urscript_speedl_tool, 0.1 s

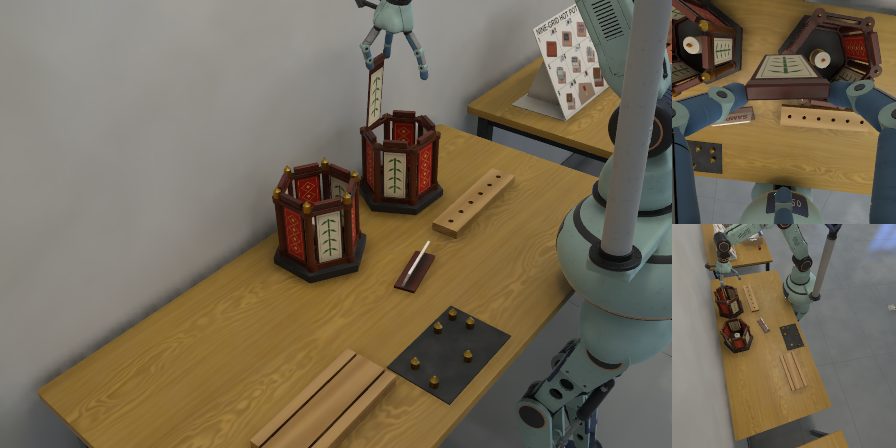R 85 652 1514, -16 98 10, 89 10 45, 105, tips 0 -39 146, 37 24 147, -85 49 136. Base. Camera 1069, -3 59 81, 100 4 0

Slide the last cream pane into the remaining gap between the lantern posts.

speedl(in_tool([0.212, 0.111, 0.045, -0.09, -0.02, 0.33]), a=5)
rq_move(95)
set_thumb([0.000, 0.000, 0.000])
set_index([0.000, 0.000, 0.000])
set_middle([0.000, 0.000, 0.000])
set_base([0.000, 0.000, 0.00])
